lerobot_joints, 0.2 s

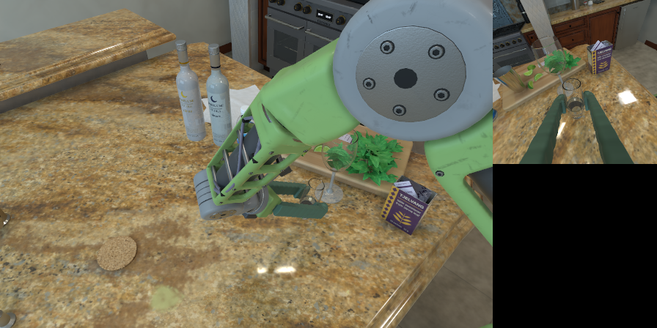R joints -14 44 105 -54 65 -26, 582 -112 115, -6 -77 -64, -99 15 -8, 45. Torso joints 93. Camera 291 328 738, 55 -46 -70, -66 -75 -3
{"j1.pos": -14.0, "j2.pos": 44.2, "j3.pos": 105.1, "j4.pos": -53.5, "j5.pos": 65.1, "j6.pos": -26.1, "grip.pos": 32, "t1.pos": 93.0}

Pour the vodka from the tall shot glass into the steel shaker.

{"j1.pos": -10.0, "j2.pos": 42.2, "j3.pos": 103.7, "j4.pos": -56.6, "j5.pos": 59.0, "j6.pos": -29.5, "grip.pos": 27, "t1.pos": 93.0}
